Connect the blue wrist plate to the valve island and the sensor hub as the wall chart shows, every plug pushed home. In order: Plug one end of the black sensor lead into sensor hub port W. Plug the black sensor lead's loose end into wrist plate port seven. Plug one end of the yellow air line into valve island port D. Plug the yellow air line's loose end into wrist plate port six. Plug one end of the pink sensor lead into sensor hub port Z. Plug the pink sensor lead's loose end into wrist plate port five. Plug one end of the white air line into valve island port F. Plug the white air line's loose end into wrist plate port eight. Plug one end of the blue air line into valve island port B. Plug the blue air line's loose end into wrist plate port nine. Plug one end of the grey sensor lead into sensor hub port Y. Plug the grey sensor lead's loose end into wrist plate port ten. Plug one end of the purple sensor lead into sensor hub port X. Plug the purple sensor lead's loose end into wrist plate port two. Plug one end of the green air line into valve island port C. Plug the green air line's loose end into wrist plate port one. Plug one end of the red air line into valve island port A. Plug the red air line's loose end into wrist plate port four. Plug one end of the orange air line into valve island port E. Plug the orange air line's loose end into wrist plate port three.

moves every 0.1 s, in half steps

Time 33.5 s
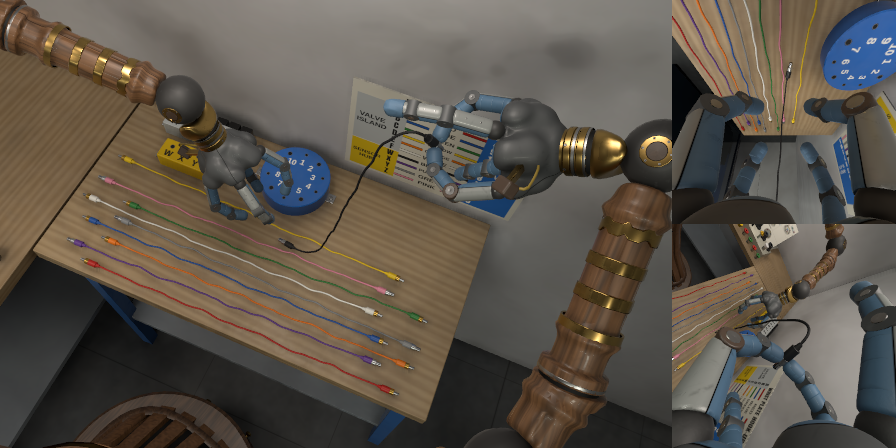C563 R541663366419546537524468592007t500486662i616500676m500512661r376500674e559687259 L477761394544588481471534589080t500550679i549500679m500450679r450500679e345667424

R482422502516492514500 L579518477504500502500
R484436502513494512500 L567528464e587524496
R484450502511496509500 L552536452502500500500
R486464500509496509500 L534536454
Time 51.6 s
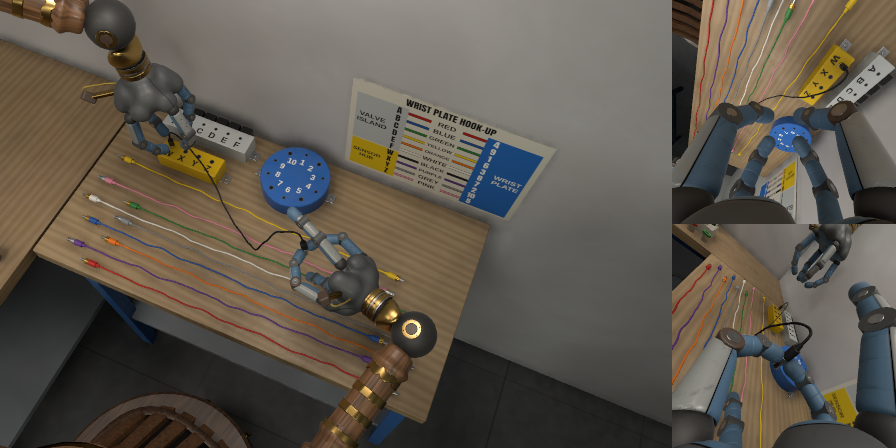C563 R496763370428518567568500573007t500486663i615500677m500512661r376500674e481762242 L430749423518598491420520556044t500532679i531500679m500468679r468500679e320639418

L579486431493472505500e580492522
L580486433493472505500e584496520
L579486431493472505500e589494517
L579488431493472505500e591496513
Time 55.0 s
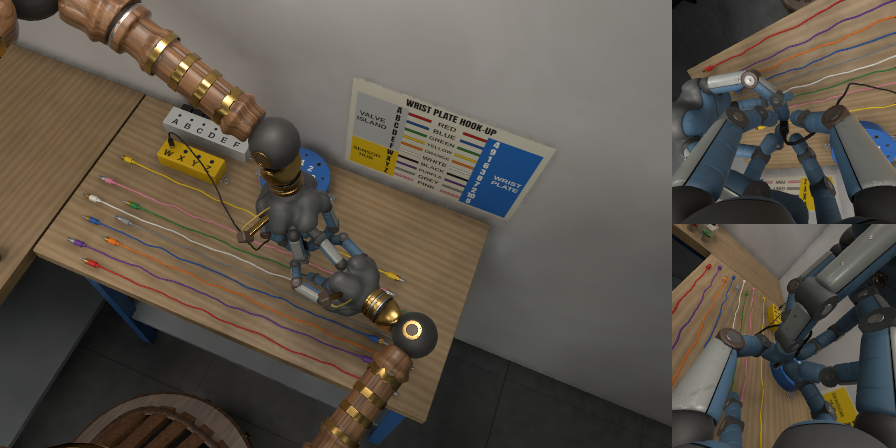C563 R497763369428517567568500573007t500486663i615500677m500512661r376500674e481763242 L497757369516598485401516496030t500525679i524500679m500475679r476500679e397647417

Lt500498500i499500500m500502500r501500500
Lt500497500i498500500m500502500r502500500
L498500500t500497501i497500501m500503501r503500501
Lt500495500i495500500m500504500
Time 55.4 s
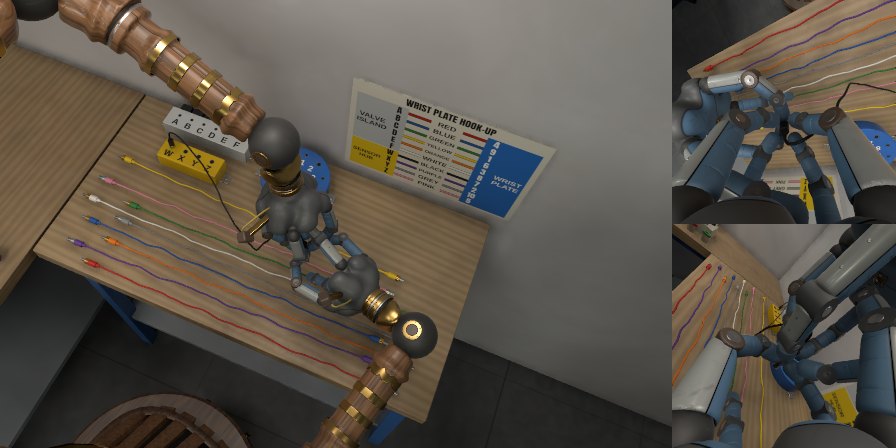C563 R497763369428517567568500573007t500486663i615500677m500512661r376500674e481763242 L497757369517598485401516496023t500521679i521500679m500478679r479500679e397647417

Lt500495500i495500500m500504500r505500500
Lt500495500i494500500m500505500r505500500
Lt500495500i494500499m500505500r505500500
Lt500499500i493501499m500506500r505500500
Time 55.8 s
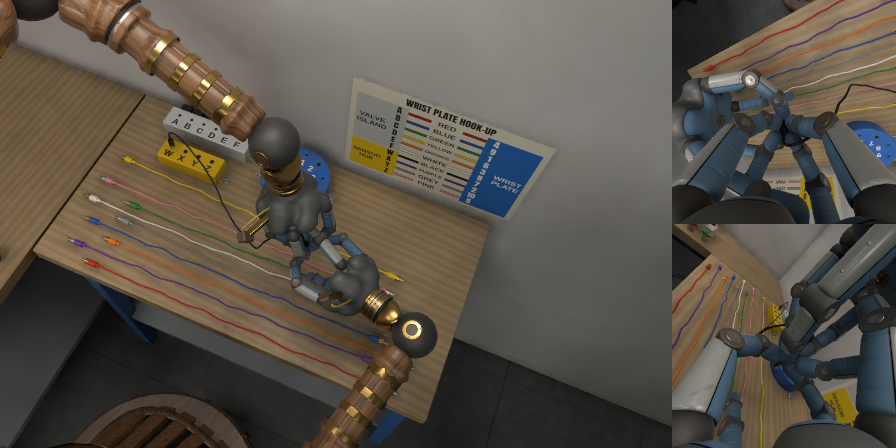C563 R496763370428517567568500573007t500486663i615500677m499512661r376500674e481763242 L497757369517598485401516496014t500516680i517499680m500482680r484500679e397647417

Lt500501499i492501499m500507499r505500500
Li497501498m500508498r501500499
Lm500508499
Lt500497499i491500496m500505497r506500497
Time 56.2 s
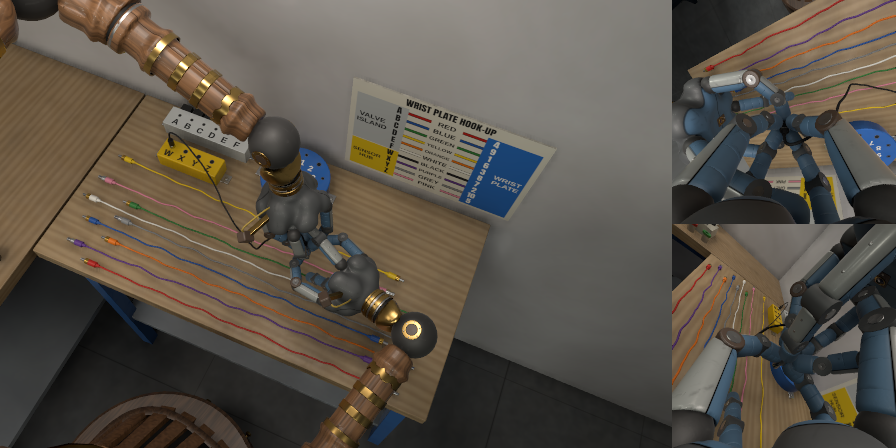C563 R496763370428517567568500573007t500486663i615500677m499512661r376500674e481763242 L497757369517597485401516496011t500517679i516500680m501487681r485500679e396647417

Lt500491496i483500492m499513492r515500493
Lt500486492i476500486m499520486r522500487
Lt500485491i474501484m499523485r525500485
Lt500486492i474501484r524500485
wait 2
Rt500505496m501494496r497500498
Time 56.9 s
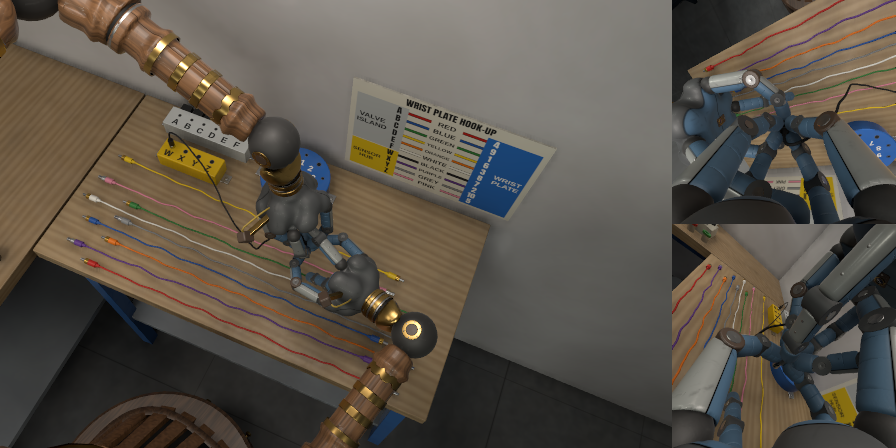C563 R496763370428517567568500573007t500486663i615500677m499512661r376500674e481763242 L497757369517597485401516496008t500515678i514499680m500488679r487500679e397647417

Rt500501500m500499500r499500500
Rt500499500m500501500
Rt500499499m500501499
Rt500498499m500502499r500500501
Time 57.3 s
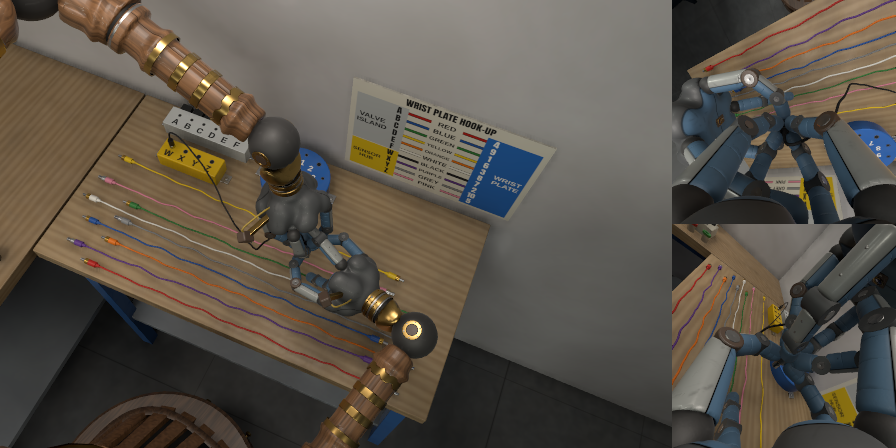C563 R497763369428517567568500573011t500484664i615500677m498514662r376500674e481763242 L497757369517598485401516496008t500515678i514499680m500488679r487500679e396647417

Rt500497499i502500499m501503499
Rt500493499i515500492m502508500r490500493 Lt500489494i477502487m500518489r521500488
Ri517500491m502509501r490500494 Lt500491495i481502489m500515491r518500490
Rt500497500i517500490m502508502r483500488
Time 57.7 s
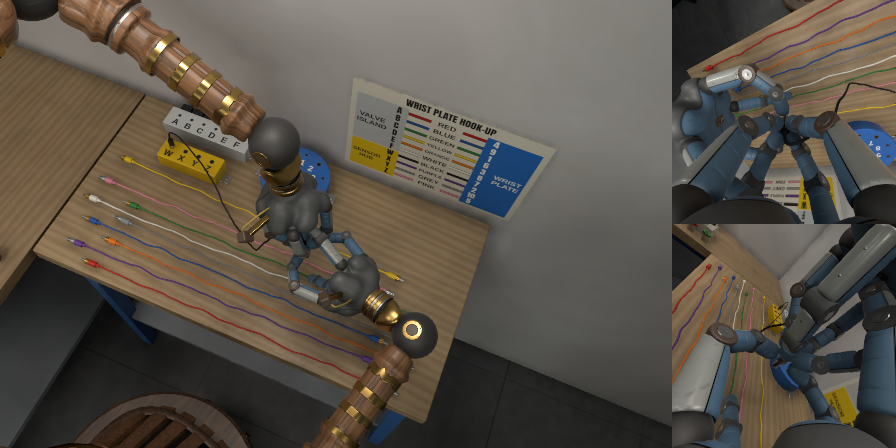C563 R497763369428518567568500573026t500477662i624500673m500522662r370500670e481763242 L497757370517598486401516496008t500515678i514500680m500488679r486500679e397647417

Ri516500490m501503502r490500492 Lt500490494i479501488m500516490r519500489
Rt500501500i517500488m500500501r492500494 Lt500488493i477501486m500518489r521500487
Ri520500486m500498500r491500493 Lt500487492i475501484m500520487r524500485
Ri521500483 Lt500486492i474501484m500521487
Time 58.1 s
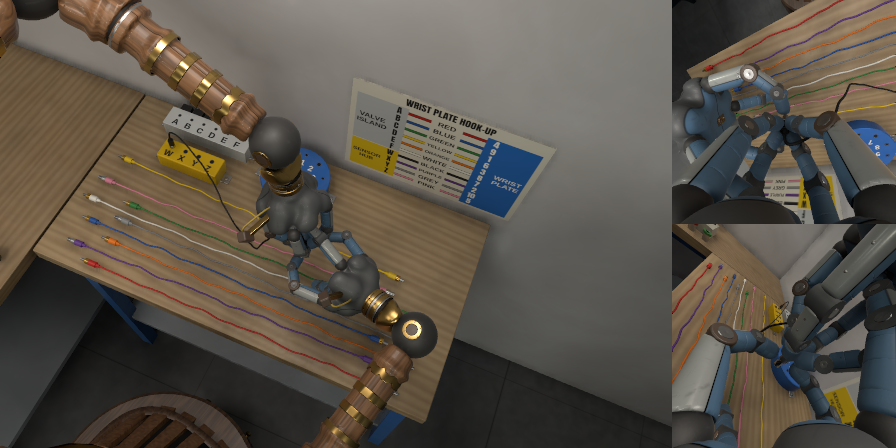C563 R497764369428518567568500573026t500477663i628500671m500523663r358500661e481763242 L497756369516598486401516496008t500515678i514500680m500488679r487500679e397647417

Ri521500483r496500496
R503494492i523500482r497500497 L494506501
R512490485i525500480r496500496 L489510505
R525486473i526500478 L482512512
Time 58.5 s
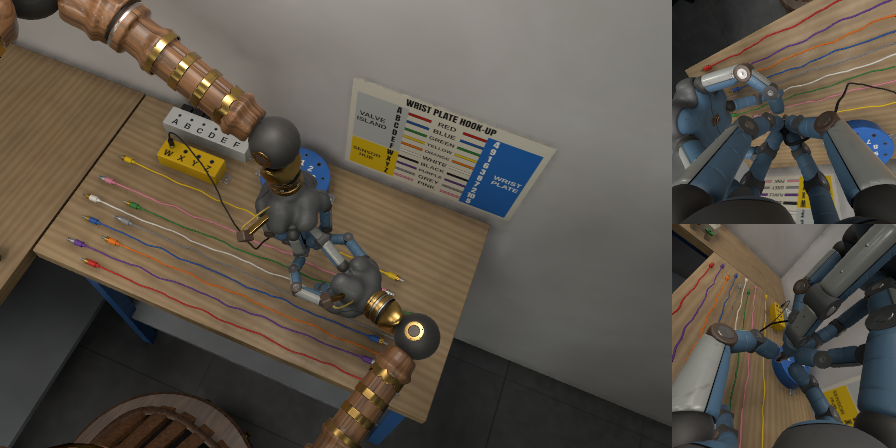C563 R497764368428519567568500573025t500478662i630500670m500522663r357500661e481763242 L497756370516598486401515496008t500515678i513500680m500488679r487500679e397647417

R539484462i530500473 L476516519e477510509
R549484457500500498500i520500483m500499500r497500497 L471520527498498498500
R563486459495498491500t500504498i513499490m500494497r499500499 L465524538498496500500
R560498473490494483500t500501499i504498497m500498499r497500497e589464476 L467520544500494500500m500522486
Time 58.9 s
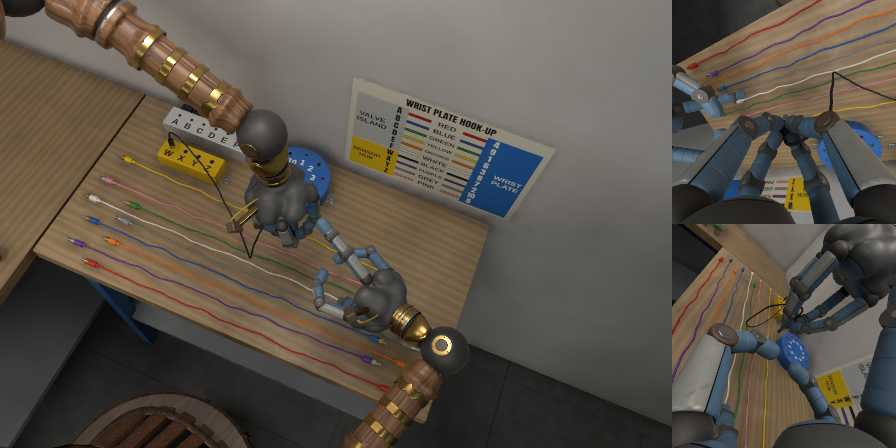C563 R509761360429525566568499573022t500479662i647500656m500520662r358500661e488761238 L491760376516598487401515494008t500515678i513500680m500488679r487500679e391648419

R547510497485492476500t500504498i494500505m500494497r499500499 L471512545502494502500
R535514510481492472500t500499502i499500500m500502502r495500496 L474508547502492502500
R531514512481494472500t500499502i502500498 L476506550504490502500e479498506
R529512511481494472500i503500497 L478504552505490505500e488488503
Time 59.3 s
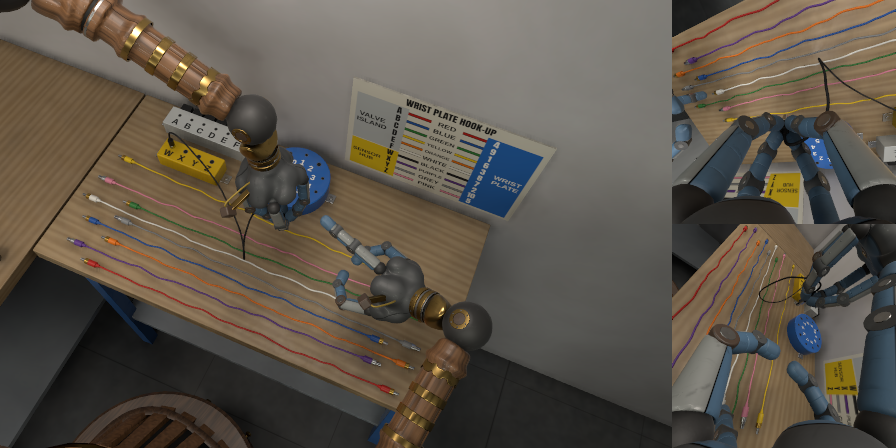C563 R519766361433550556562496578021t500479663i642500661m500520662r356500660e507752236 L485763389515598490402513488008t500515678i513500680m500488679r487500679e385648421

R529510511481494470500i503500497 L480502550505490505500
R531512514481496470500i505500496 L482502550505488505500
R531512514481496472500i505500496 L482502552507488505500
R531512514481494472500 L482504552507488505500
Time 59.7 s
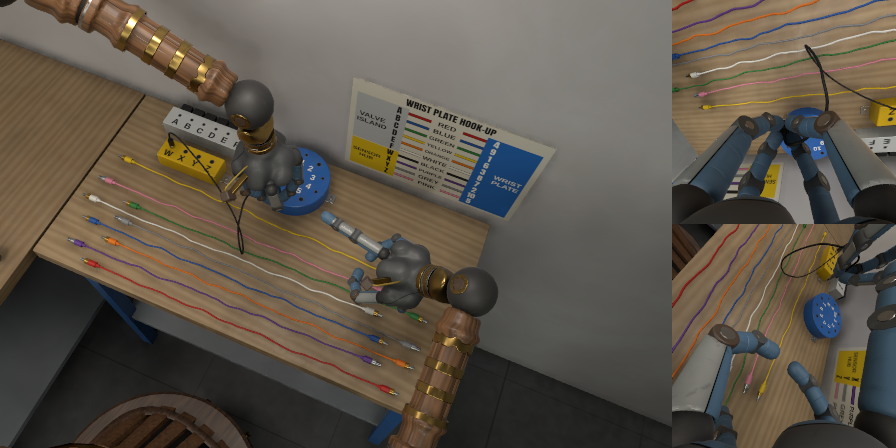C563 R527769364444571544557495582022t500479663i644500660m500520663r356500659e521743240 L481764401511599496403510480008t500515678i513500680m500488679r487500679e382646422

R531512514481494470500i503500497e559450529 L482504552505488505500e500496500
R529512513481494470500i502500498e555448531 L482504550505488505500
R529512511481494470500 L482504550507488505500
R529512511481494470500 L484510548505488505500
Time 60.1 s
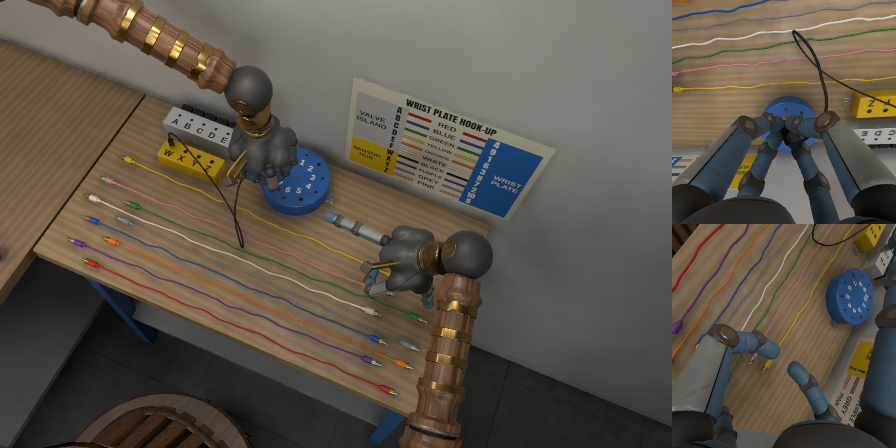C563 R535773367460587529551495586022t500479663i646500658m500520663r356500659e533733246 L478765412508600501405508471008t500515678i513500680m500488679r487500679e381644422

R529512513481494472500 L484518548505488505500
R528514515481494472500 L485528543505490505500
R529514513481494470500 L490536537506492503500
R529516513481494470500 L494542530504494502500e514532498
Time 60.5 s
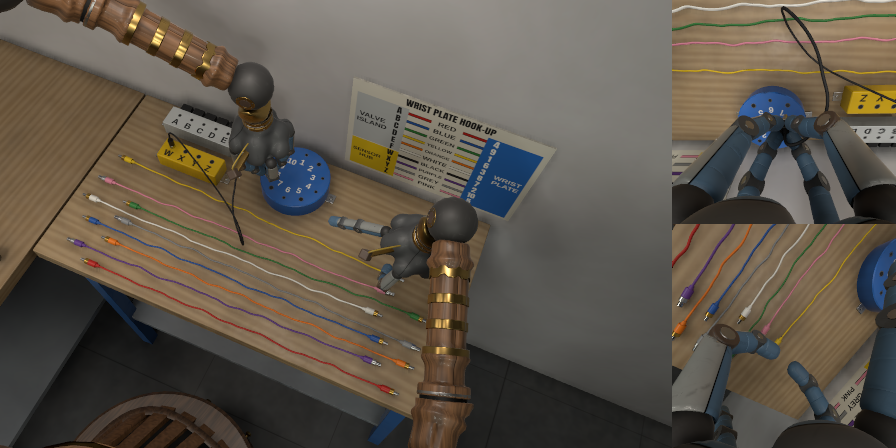C563 R543777370480597514546497589022t500479663i646500658m500520663r356500659e540724256 L475773422504600504407505464008t500515678i513500680m500488679r487500679e381649422

R529520513481494470500 L496546520e521536496
R525540511483494472500e508482533 L497546512502498500500e517534496
R521568509485496476500e498488548 L497538506e512534497
R515576506488498484500e489496541 L500524504e510524497
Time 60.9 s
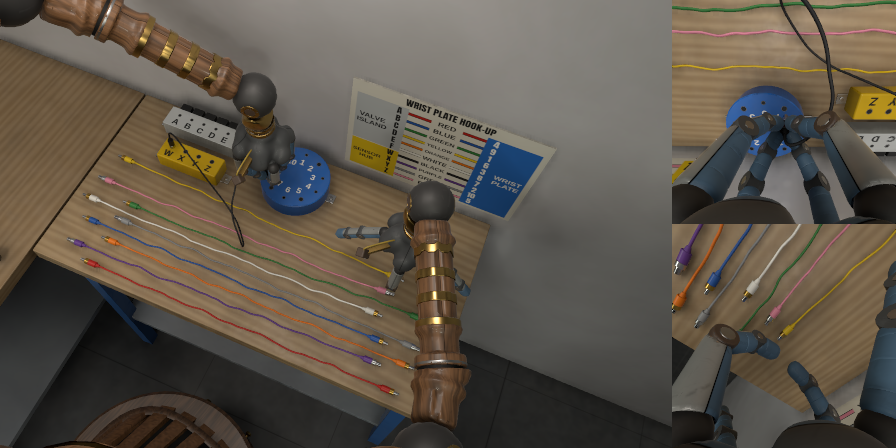C563 R550789372498600501542500591022t500479663i646500658m500520663r356500659e542718266 L475782425504600505407505463008t500515678i513500680m500488679r487500679e384655421

R504568502495498491500e485510524 L500518502
R498554500e484516512 L498512498
R498536498e489512507
R496520498e493506505
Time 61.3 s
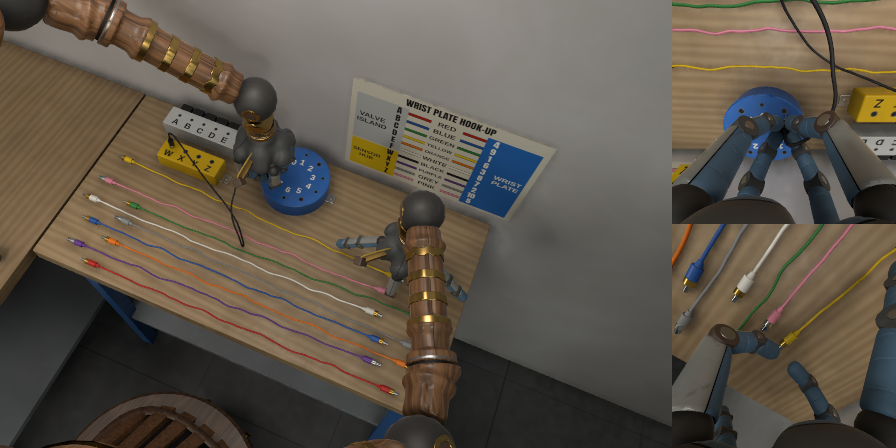C563 R550800372500600499542500591022t500479663i646500658m500520663r356500659e539721268 L476785425504600505407505463008t500515678i513500680m500488679r487500679e385657421

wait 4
R498498498
hold
R496498500
hold
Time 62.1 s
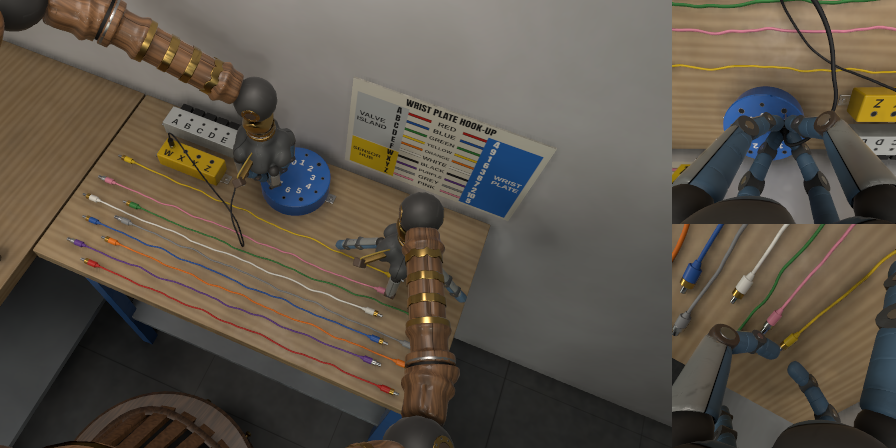C563 R550801372500600500542500591022t500479663i646500658m500520663r356500659e539721268 L476784425504600505407505463008t500515678i513500680m500488679r487500679e384657421

hold
hold
R513518493 L498512498496500498500
R523540489 L498522498495500495500
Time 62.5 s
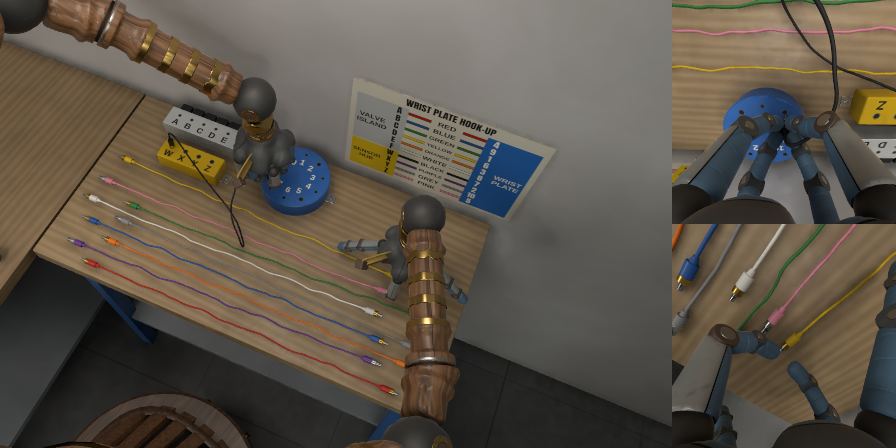C563 R552804371500600500542500591022t500479663i646500658m500520663r356500659e539722268 L476786425505600503407505463008t500515678i513500680m500488679r487500679e384658421

R515542492 L500520500
R502530496 L500514500
R492514501 L498508500
R483502504 L498506500
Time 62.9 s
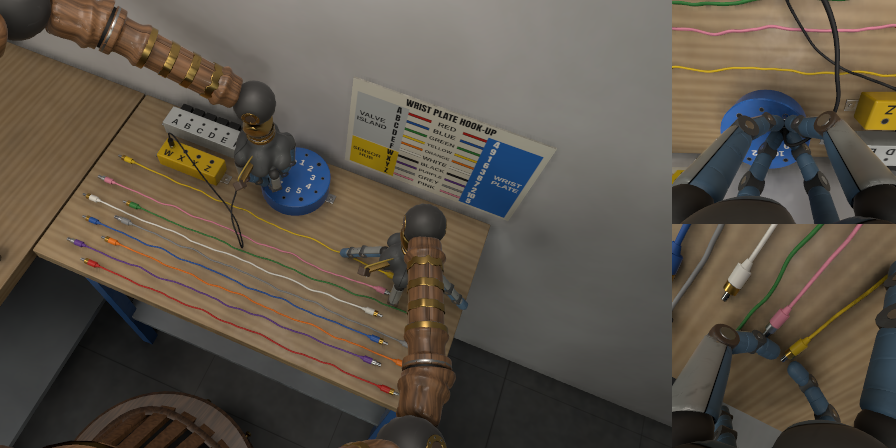C563 R553810371500600500542500591022t500479663i646500658m500520663r356500659e537724269 L476789425506600502407506463008t500515678i513500680m500488679r487500679e384662421

R481498506 L498506500
R483498506 L498508498
R489502505
R496506502
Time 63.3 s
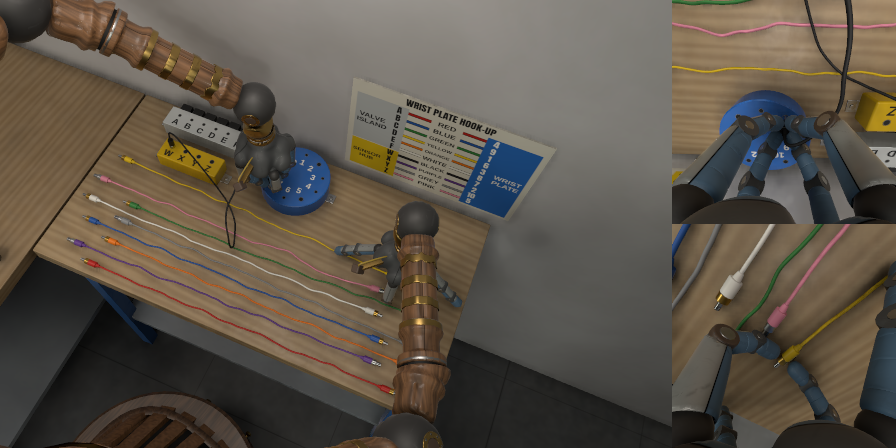C563 R550810372500600500542500591022t500479663i646500658m500520663r356500659e536725270 L476790425506600502407506463008t500515678i513500680m500488679r487500679e384663421

hold
hold
hold
hold
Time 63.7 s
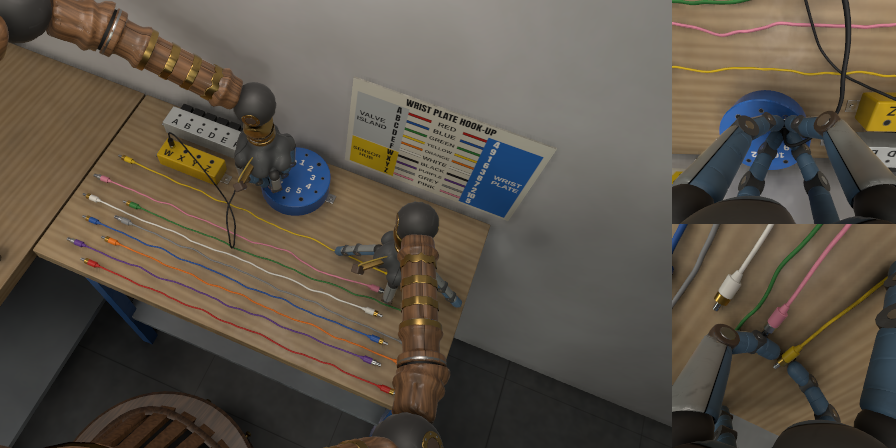C563 R550811373500600500542500591021t500479663i646500658m500520663r356500659e536725270 L476790425506600502407506463008t500515678i513500680m500488679r487500679e384663421

Rt500503500m500497500 L498508500
R498500498502502500500t500505500m500495500 L498514498
Rt500505500 L496516498e513512495
R498500500500500500500t500505500m500495500 L496520498
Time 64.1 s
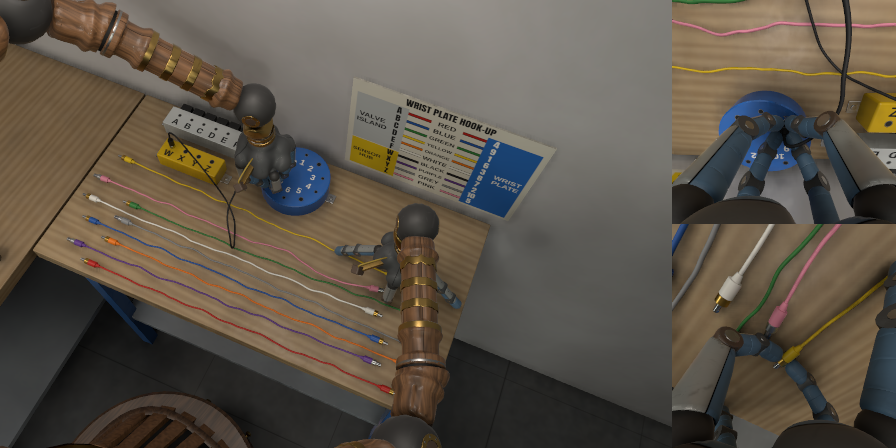C563 R550811372500600500542500591012t500485663i646500658m500516663r356500659e536725269 L476791425506600503407506463008t500515678i513499680m500488679r487500679e384663421

Rt500505500m500495500 L496522498
Rt500501499m500498498r499500499 L498518500
Rt500504496i495500504m500493494r501500501 L498512500
Rt500507493i493500506m500487489r505500504 L496506500
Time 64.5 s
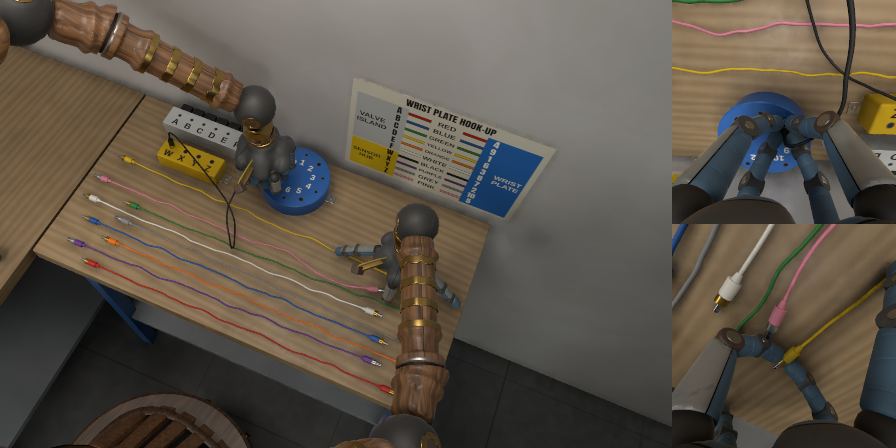C563 R550811372500600500542500591009t500486662i644500659m500515662r357500660e535725270 L476792425506600502407506463008t500515678i513500680m500488679r487500679e385664421

Rt500508494i492500506m500486490r509500507
Rt500508494i492500506r508500506 L498506500
Ri492500506r508500506
Ri492500506r508500506
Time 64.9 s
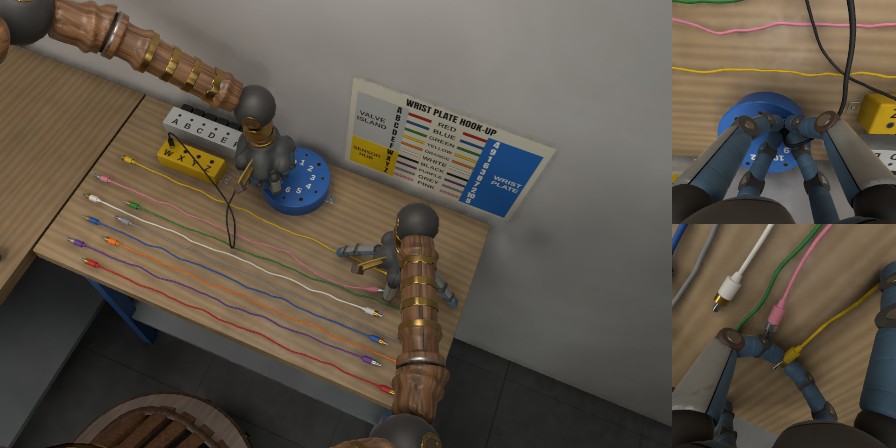C563 R550811372500600500542500591007t500487661i641500662m500514661r362500665e536725270 L476792425506600502407506463008t500515678i513500680m500488679r487500679e385664421

Rr508500506
hold
Ri492500506r508500506
hold
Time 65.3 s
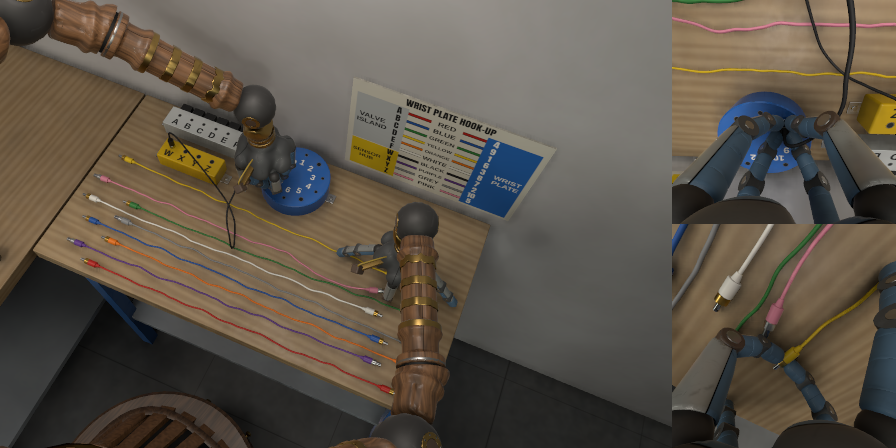C563 R550810373500600500542500591007t500487661i640500662m500514661r364500666e536725270 L476792425506600502407506463008t500515678i513500680m500488679r487500679e385664421

hold
hold
hold
R498492498 L498502500i475500484m500521486r523500486
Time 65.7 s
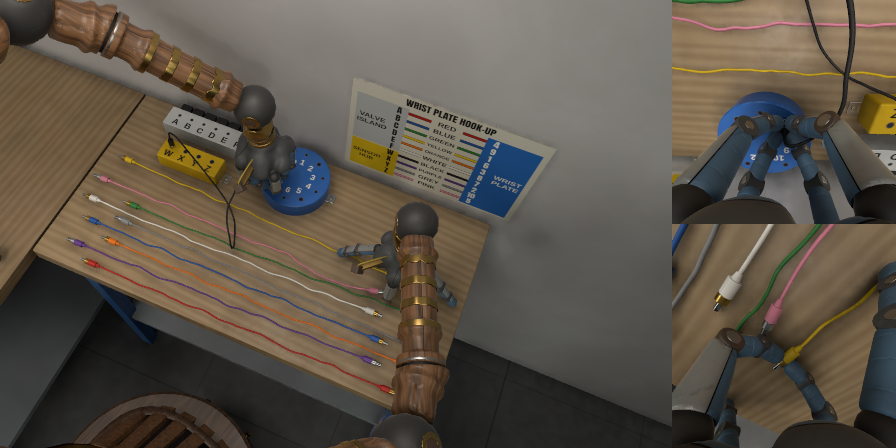C563 R550810372501600500542500591007t500487661i639500663m500514661r366500668e536724270 L476792425506600502407506463008t500515678i513500680m500488679r487500679e385664421

R498478498 L498498500t500492495i483500489m500513491r515500490
R498460498i492500505e514484502 Lt500501499i498500496m500500497r501500497
R498440498502500504500i492500505e520478498 Lt500506501i507501499m500491500r492500500
R496418498503500508500i492500505e521476494 Lt500506501i508500499m500490501r491500500
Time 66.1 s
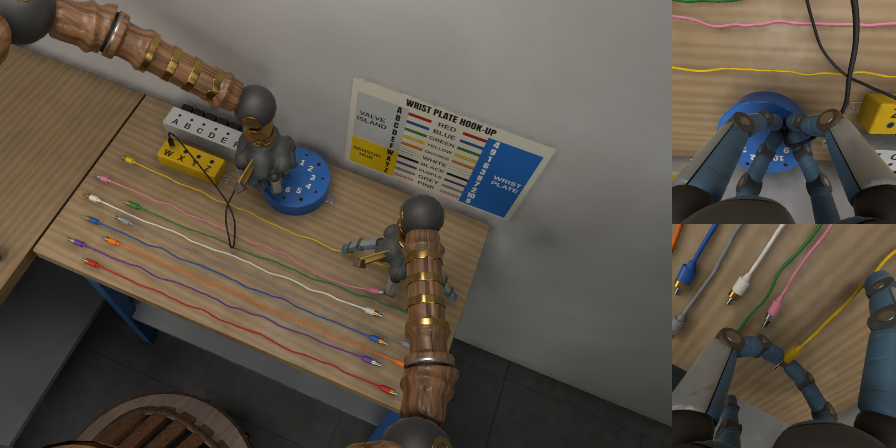C563 R550800372498600501542500591007t500487661i628500670m500514661r371500671e539722268 L476792425506600502407506463016t500519679i517500678m500483678r483500678e384664421

R495402495505500513500i492500505e523472493 L496494498t500505501i508500500m500491502
R495396493506498517500i491500505 L496484496t500502500i504500501m500496501r497500501
R495396493508498521500 L496472498500502500500i501500501
R493398493509498523500i495500502 L496456498t500499500m500501500e498476502
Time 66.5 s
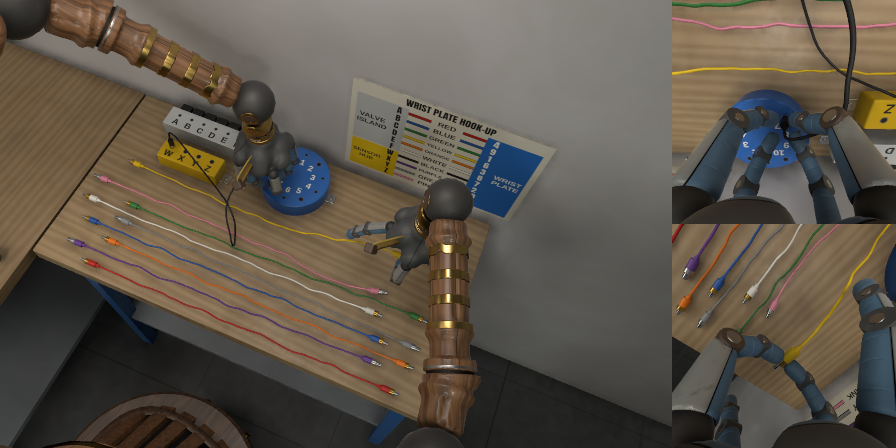C563 R548777372486599507541499591007t500487661i619500676m500514661r371500671e543717264 L476788425506600502407506463025t500522679i523500679m500477679r478500679e383662421

R493398495509498523500i496500501 L495444495500506498500t500503500i502500500m500497500r497500500e489468505
R493396495509498525500e520476500 L493434493503518494500t500508500i508500500m500492500r492500500e479460506
R491398493509498525500e516474502 L491432489503528492500t500502500i502500500m500498500r498500500e471458507
R493396493511498525500e514472504 L493428489503532492500t500505500i505500500m500495500r495500500e469458504
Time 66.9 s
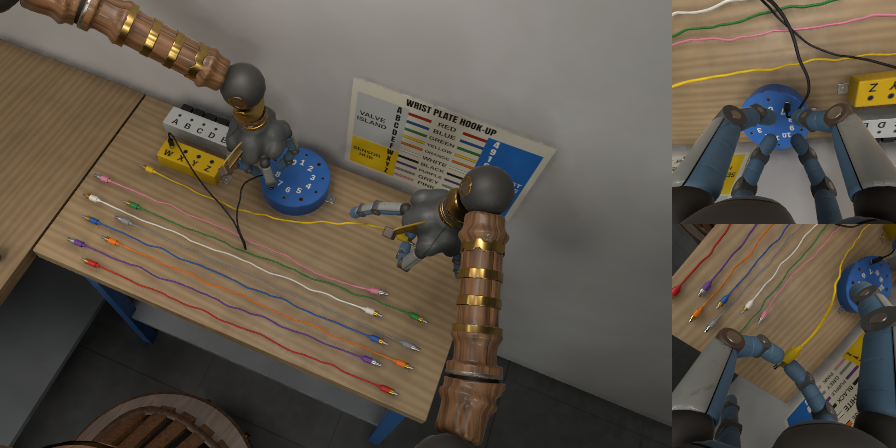C563 R547757371471595513540500591007t500487661i615500677m500514661r371500671e547713261 L475775424510599503404510476035t500527679i527500679m500473679r473500679e378651423

R491398495511498525500e516472504 L491436487503532492500t500508500i509500500m500491500r491500500e469468504
R493396495511496523500e527454497 L495442487505532491500t500514500i515500500m500485500r485500500e470472502
R493398495514494522500e527454495 L498450486505532491500t500516500i517500500m500483500r483500500e474478501
R493398493516494522500e516470500 L500460484503532492500t500514500i515500500m500485500r485500500e480488502
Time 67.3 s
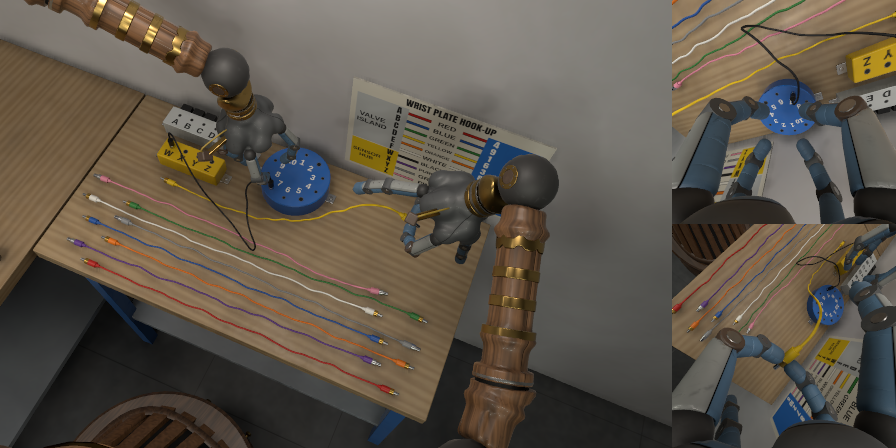C563 R545732370453586522538497593007t500487661i615500677m500514661r371500671e552705258 L475761421518598504402518504067t500544679i543500679m500457679r457500679e370642424

R491396493518492522500e512474501 L504468482503532490500e484494502
R491396495520490520500e521458494 L507480479503532490500
R491398495520490518500e521458496 L511490477503532490500
R491398495520490518500e511472505 L513496475505534491500
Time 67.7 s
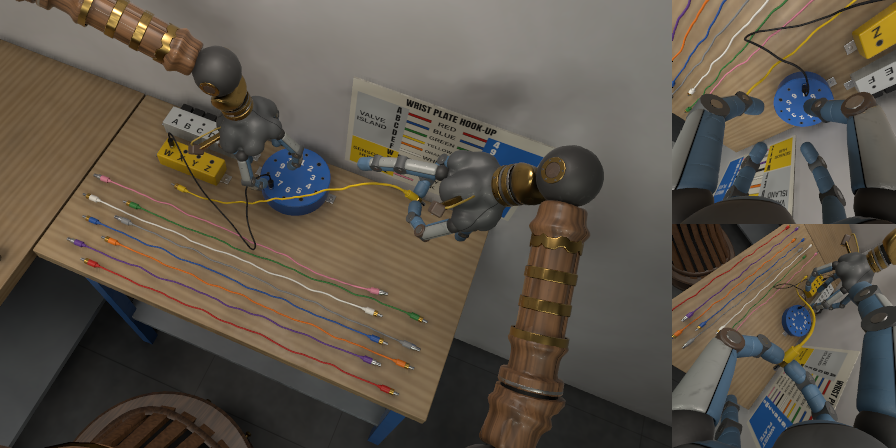C563 R543708369440574530532488594007t500487661i615500677m500514661r371500671e556698256 L478757416526597501408524529079t500549679i549500679m500450679r450500679e366641424

R491398495520490518500e507480513 L515500476505534491500
R491398495520490518500e504482517 L515504476503532490500
R491398495520490518500e504482519 L515504476503532490500
R489398495520490518500e506478519 L513504475505532491500
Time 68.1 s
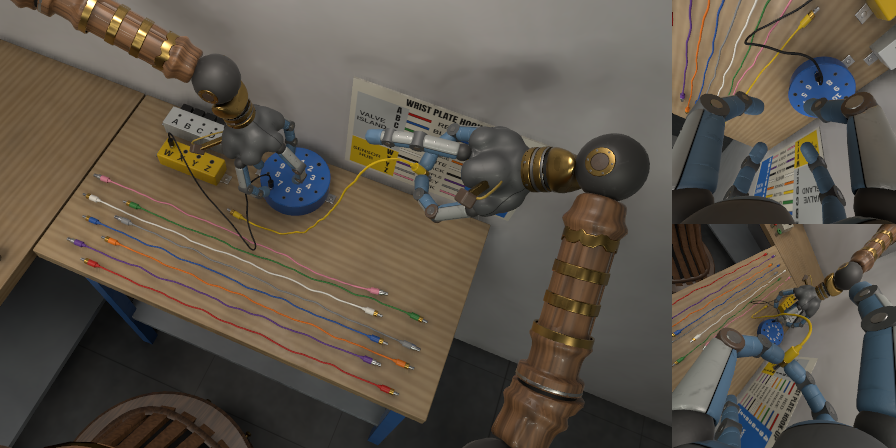C563 R541686368429561535527478594007t500487661i615500677m500514661r371500671e557693257 L482758411532595497420529553080t500549679i550500679m500450679r450500679e366644424

R489398495520490518500 L513504473505532491500
R489398495522490519500 L513504475505532491500
R489400495520490518500 L515504476503532490500
R490410497518490516500e503476527 L515506476503532490500e506524501
